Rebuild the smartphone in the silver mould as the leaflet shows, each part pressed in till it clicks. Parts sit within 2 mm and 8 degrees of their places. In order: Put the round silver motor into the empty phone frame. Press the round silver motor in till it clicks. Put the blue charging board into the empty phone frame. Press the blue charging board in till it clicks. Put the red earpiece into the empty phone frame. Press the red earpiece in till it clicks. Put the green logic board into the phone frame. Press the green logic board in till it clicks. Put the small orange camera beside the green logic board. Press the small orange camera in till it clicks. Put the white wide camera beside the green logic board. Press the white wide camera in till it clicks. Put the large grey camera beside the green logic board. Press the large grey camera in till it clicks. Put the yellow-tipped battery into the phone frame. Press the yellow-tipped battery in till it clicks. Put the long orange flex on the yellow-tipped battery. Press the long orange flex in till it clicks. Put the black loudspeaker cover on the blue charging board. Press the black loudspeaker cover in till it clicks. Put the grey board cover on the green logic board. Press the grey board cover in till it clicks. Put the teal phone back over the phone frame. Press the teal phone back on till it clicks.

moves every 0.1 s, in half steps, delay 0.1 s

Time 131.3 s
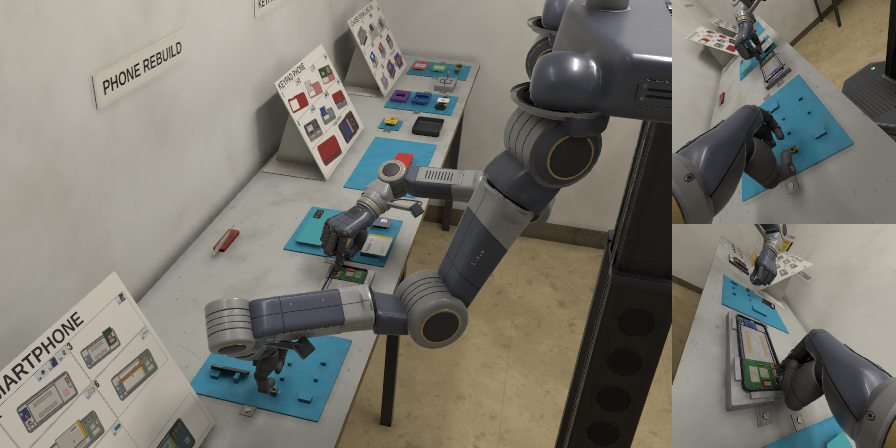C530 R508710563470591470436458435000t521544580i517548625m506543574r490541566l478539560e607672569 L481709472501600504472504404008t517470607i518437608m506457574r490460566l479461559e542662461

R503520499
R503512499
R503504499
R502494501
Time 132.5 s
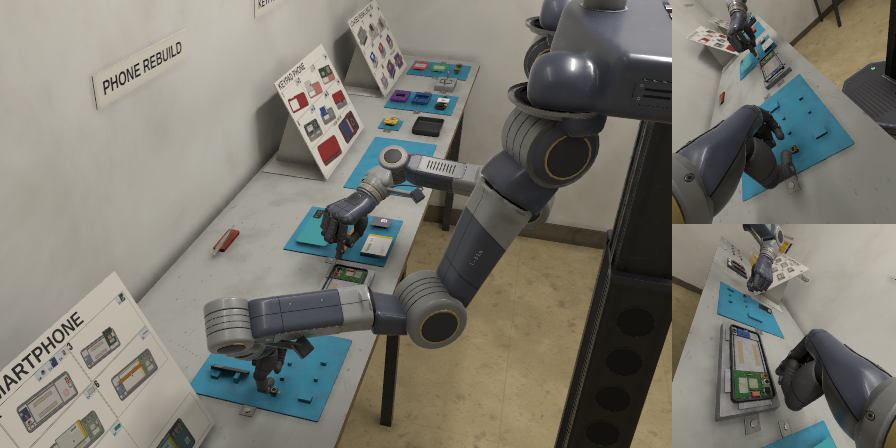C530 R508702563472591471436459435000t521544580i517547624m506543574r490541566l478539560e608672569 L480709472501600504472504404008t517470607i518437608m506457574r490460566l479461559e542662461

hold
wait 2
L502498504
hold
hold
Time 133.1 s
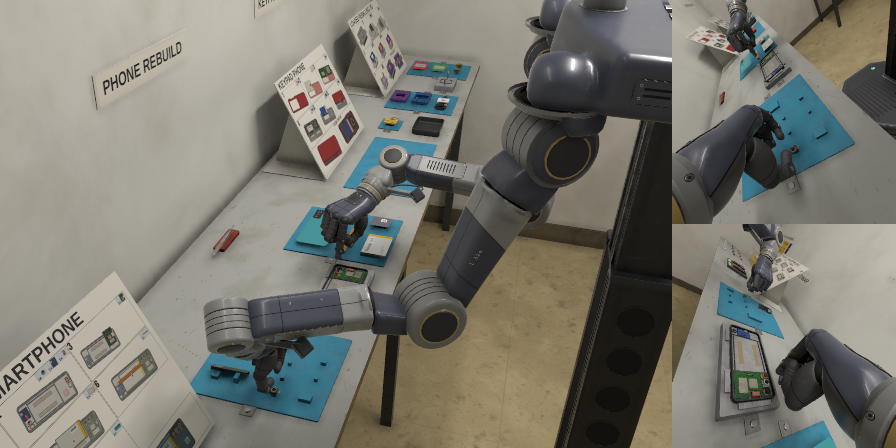C530 R508702563472591471436459435000t521544580i517548624m506543574r490541566l478539560e608672569 L480709472501600504472504404008t517470607i518437608m506457574r490460566l479461559e542662461

hold
L503506499
L502512501
L502520504
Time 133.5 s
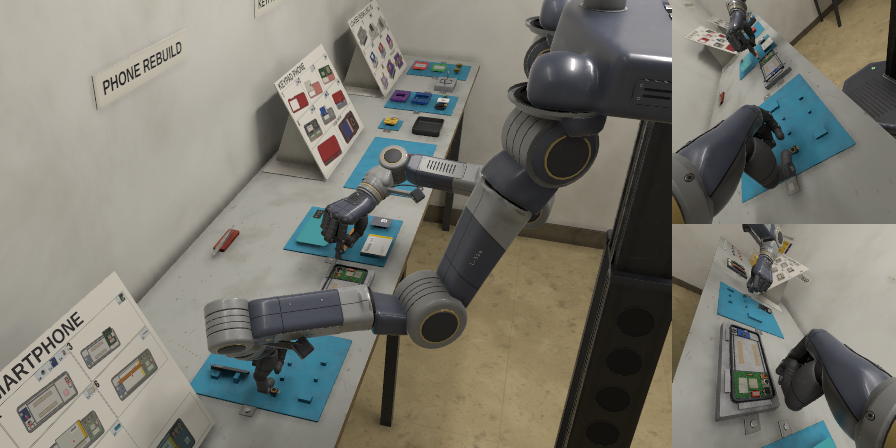C530 R508702563472591471436459435000t521544580i517548624m506543574r490541566l478539560e608672569 L480710472501600504472504404008t517470607i518437608m506457574r490460566l479461559e542662461

L502524504
L502522501
L502518501
L502512501
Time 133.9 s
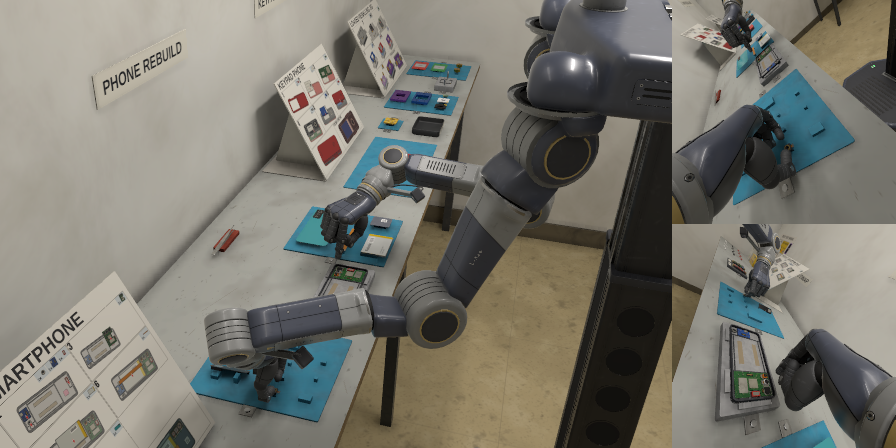C530 R508702563472591471436459435000t521544580i517548624m506543574r490541566l478539560e608672569 L480716473501600504472504404008t517470607i518437608m506457574r490460566l479461559e542662461

L502506501
hold
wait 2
Lt500495500i500505500
hold
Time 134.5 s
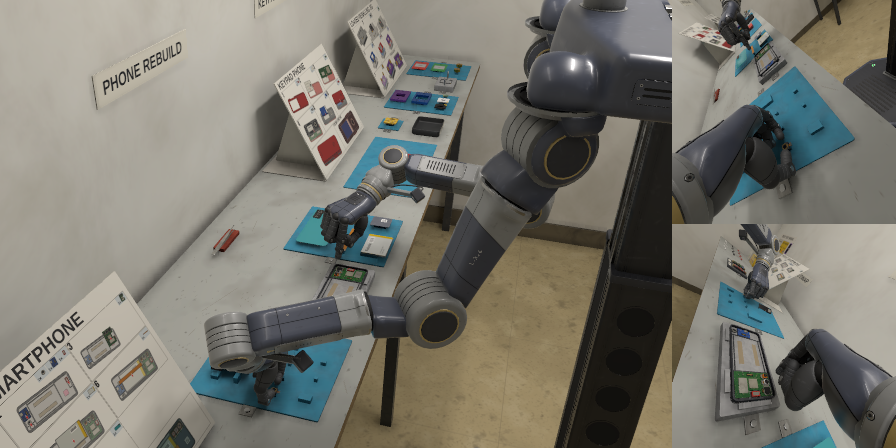C530 R508702563472591471436459435000t521544580i517548624m506543574r490541566l478539560e608672569 L480716473501600504472504404006t517468607i518438608m506457574r490460566l479461559e542662461

Li500505500
Lt500498500i500505500
Li501505500
Lt500502499i500501499m500500499
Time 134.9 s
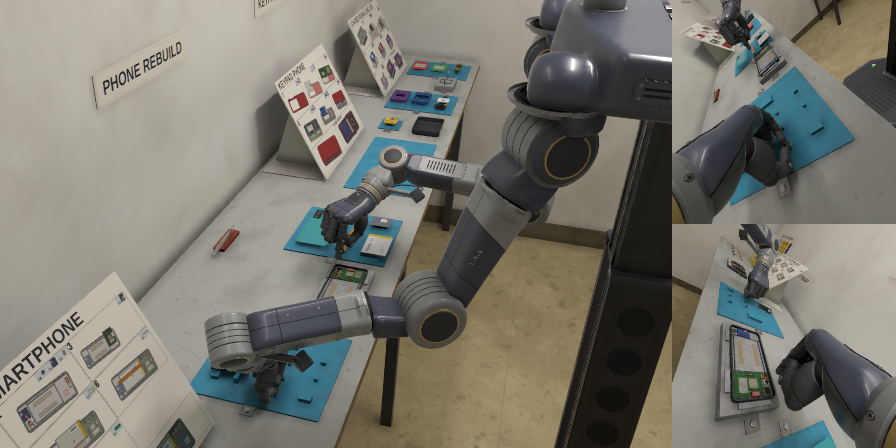C530 R508702563472591471436459435000t521544580i517548624m506543574r490541566l478539560e608672569 L480716473501600504472504404001t517465607i518442609m506457574r490460566l479461559e542662461

Lm500500498r500500498l500500498
Lt500498499i500502499m500500497r500500497
Ll500500498
Lm500500498r500499498
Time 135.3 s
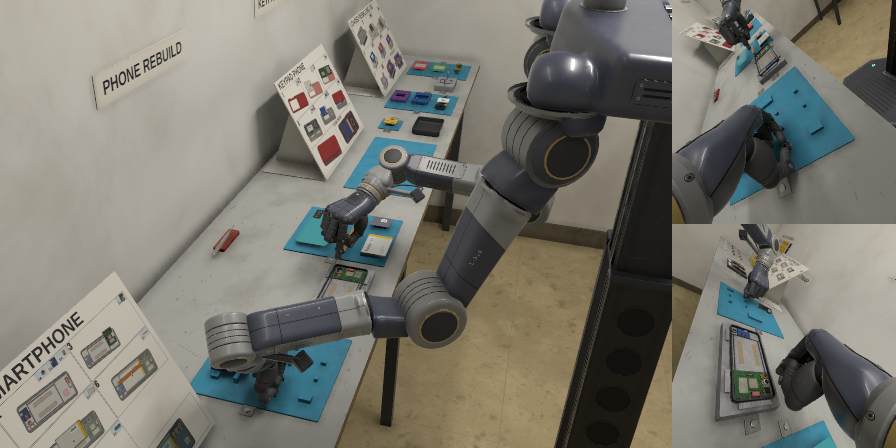C530 R508702563472591471436459435000t521544580i517548624m506543574r490541566l478539560e608672569 L480716473501600504472504404001t517466606i518443608m506457571r490460563l479460557e542662461

Li500503499l500500499
R507498508499500502500
R515496522497500505500 L503496499m500500499
R527492545492500509500 L503488502
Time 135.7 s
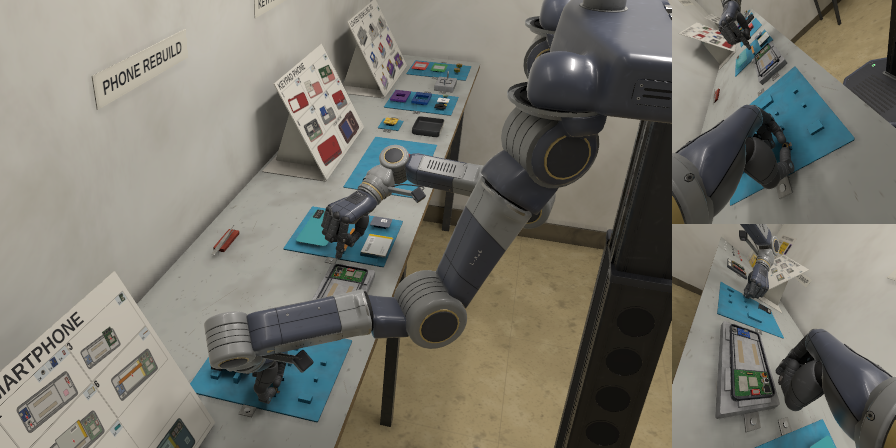C530 R510701566469590469437456436000t521544580i517548624m506543574r490541566l478539560e608672568 L480716473501600504472504404001t517466607i518443608m506457570r490459562l479460557e542662461

R543488571485498514500 L502478504
R554488586481498517500 L507472516
R557488593480500519500 L513468537
R556486595480500519500 L521472560
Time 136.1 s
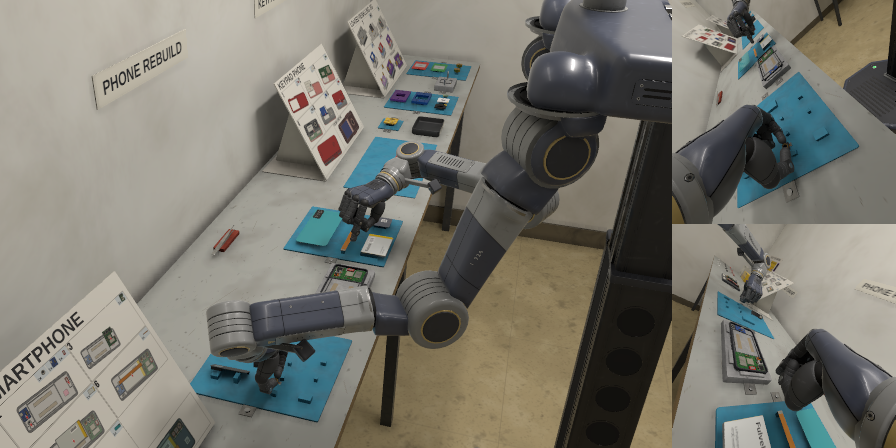C530 R520699582459581459443442442000t521544580i517548624m506543574r490541566l478539560e607672568 L481711477501600504472504404001t517466607i518444608m506457570r490459562l479460557e544663463

R554488591481500517500 L526480579
R547490575485498514500 L530488596
R532492553490498510500 L533492604
R519494532 L535496608
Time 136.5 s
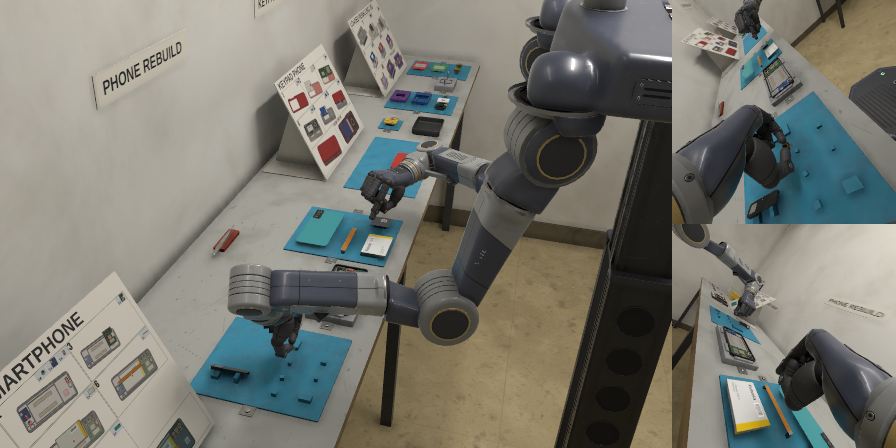C530 R529696598450570450451429449000t521544580i517548624m506543574r490541566l478539560e600671574 L488707497501600503472503404001t517466607i518444608m506457570r490459562l479460557e550667469

R507498511497500501500 L536498610
R503500499 L536500610
L536500610
L536498610
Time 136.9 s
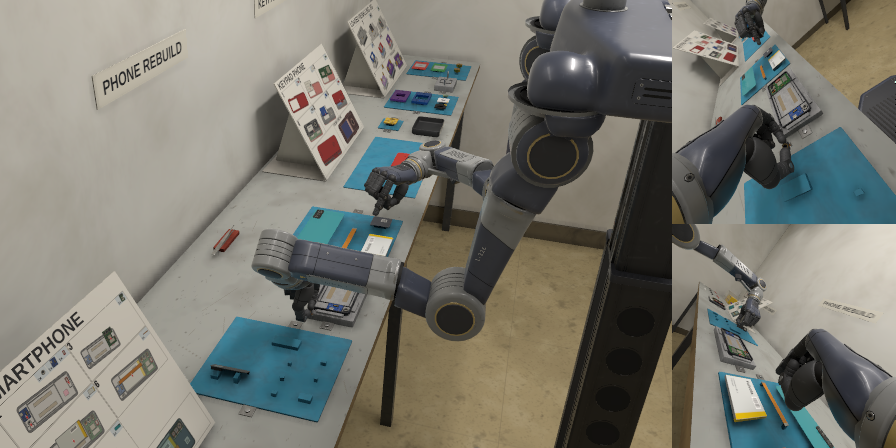C530 R530696600450570449451428450000t521544580i517548624m506543574r490541566l478539560e599671575 L495707523501600503472503404001t517466607i518444608m506457570r490459562l479460557e555668473

L536500610
L534500609
L533500607
L529502598
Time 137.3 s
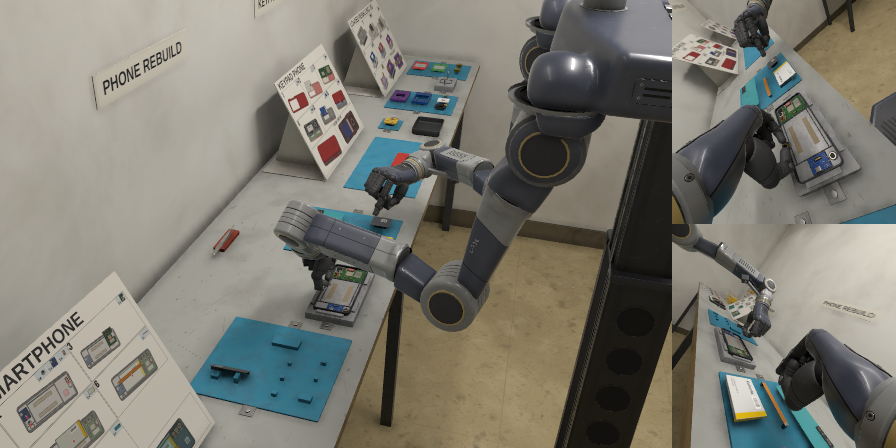C530 R530696600450570449451428450000t521544580i517548624m506543574r490541566l478539560e599671575 L503707548502600503472503404001t517466607i518444608m506457570r490459562l479460557e554667479

L527506585
L523508569
L517512551
L510512531
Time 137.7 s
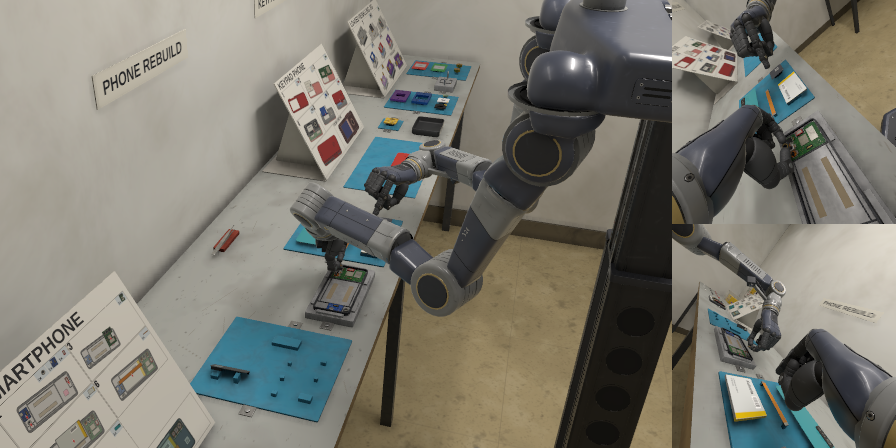C530 R530696600450570449451428450000t521544580i517548624m506543574r490541566l478539560e599671575 L508710564502600503472503404001t517466607i518444608m506457570r490459562l479460557e551665485

L504510514
L501506503
L501502498
hold
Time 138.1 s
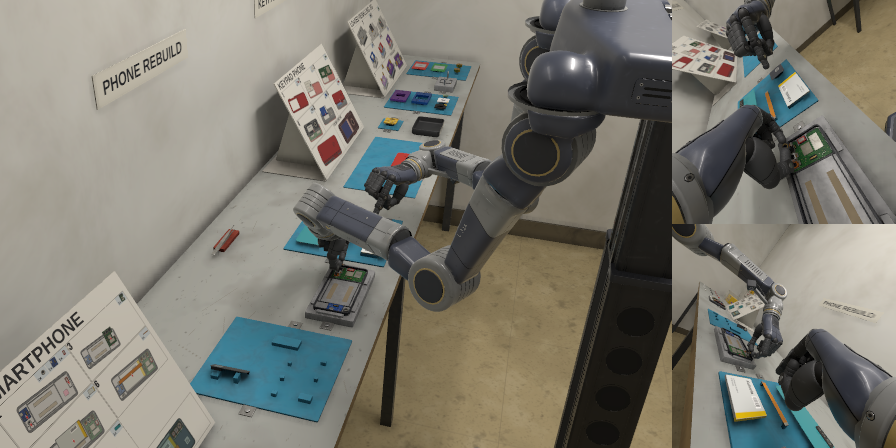C530 R530696600450570449451428450000t521544580i517548624m506543574r490541566l478539560e599671575 L509711566501600503472504404001t517466607i518444608m506457570r490459562l479460557e551665486

hold
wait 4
L500498496
hold
hold
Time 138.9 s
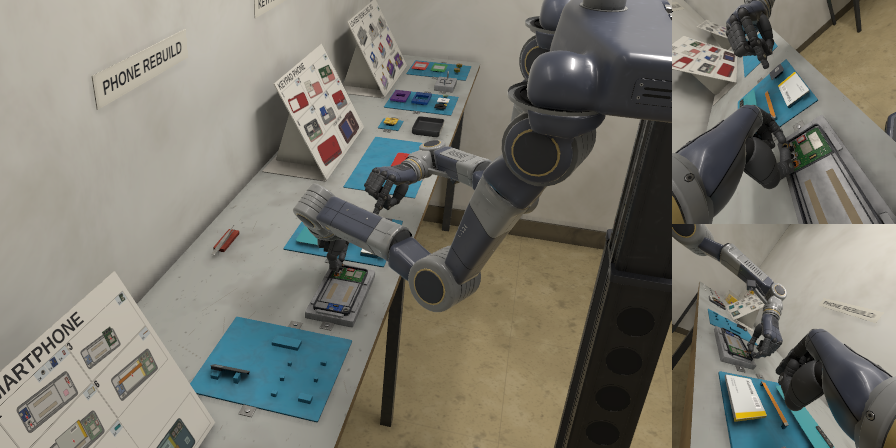C530 R530696600450570449451428450000t521544580i517548624m506543574r490541566l478539560e599671575 L509711566501600503472504404001t517466607i518444608m506457570r490459562l479460557e551665485

hold
L501500498498498499500
L501502498497496498500
L500506500495496497500
L500508500496496495500
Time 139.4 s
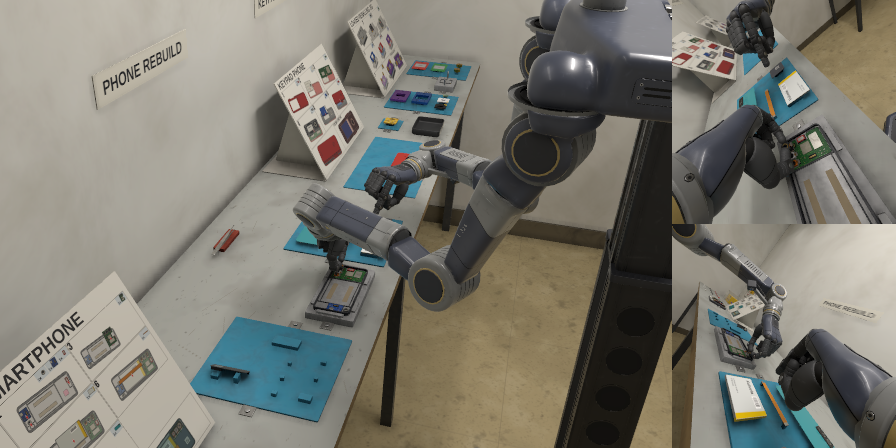C530 R530696600450570449451428450000t521544580i517548624m506543574r490541566l478539560e599671575 L508712566503600501474502403001t517466607i518444608m506457570r490459562l479460557e550664486

L501506498
hold
L502500497
hold
L501500498
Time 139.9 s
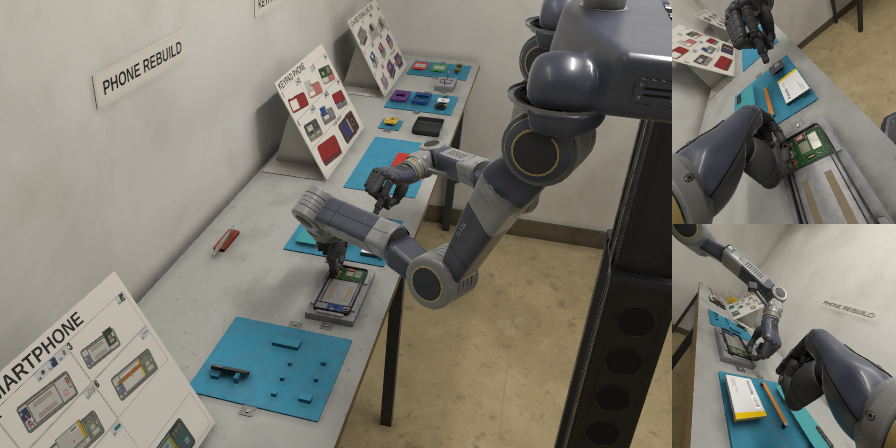C530 R530696600450570449451428450000t521544580i517548624m506543574r490541566l478539560e599671575 L508713566504600500475501403001t517466607i518444608m506457570r490459562l479460557e550664486

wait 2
Lt500499499i500501499
Lt500499500i500501500
L502498497t500502500i500498500
Lt500503500i500497500
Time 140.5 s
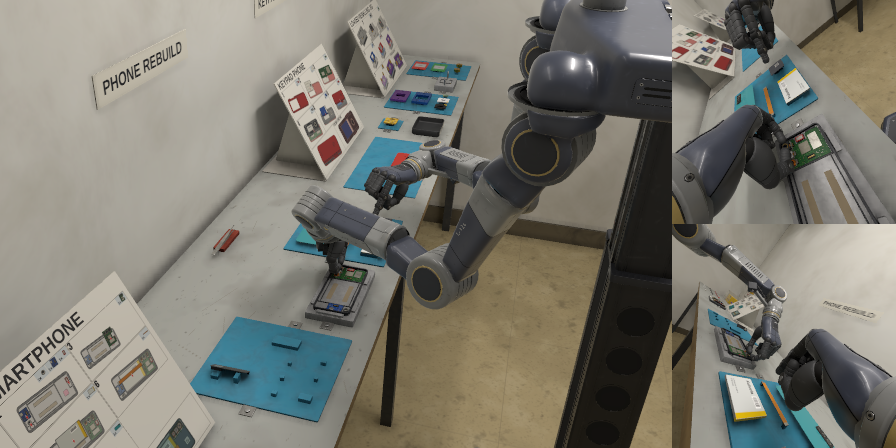C530 R530696600450570449451428450000t521544580i517548624m506543574r490541566l478539560e599671575 L509713566504600500475501403002t517467607i518443608m506457570r490459562l479460557e550664486

Lt500504500i499494500m500500501
Lt500501500m500500502r500500502l500500502
Lm500500502
Lm500500502r500500502
